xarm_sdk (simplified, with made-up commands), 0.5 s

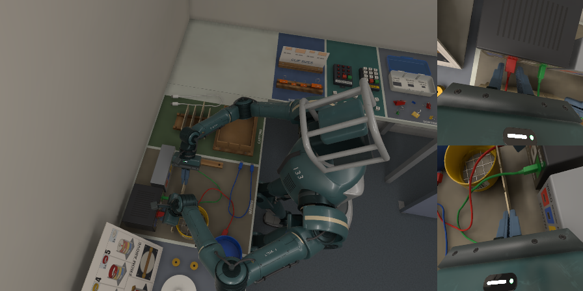R 521 29 53, 2 58 -81, 100 -4 0, 2. L 571 183 59, 47 -1 -88, -3 -100 0, 27. Base. Camera 354 508 1221, 4 -50 -87, -99 -15 4
right.set_servo_cartesian([521.3, 28.8, 53.3, -179.7, -35.6, 87.6])
right.set_gripper_position(14)
left.set_servo_cartesian([571.5, 182.8, 59.2, -180.0, -28.2, -1.5])
left.set_gripper_position(208)
base.move(0.0, 0.0, 0.0)

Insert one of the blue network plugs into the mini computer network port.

right.set_servo_cartesian([521.1, 28.8, 53.3, -179.7, -35.6, 87.6])
right.set_gripper_position(0)
left.set_servo_cartesian([539.7, 172.7, 100.9, -180.9, -29.0, -10.4])
left.set_gripper_position(241)
base.move(0.1, 0.0, 0.0)
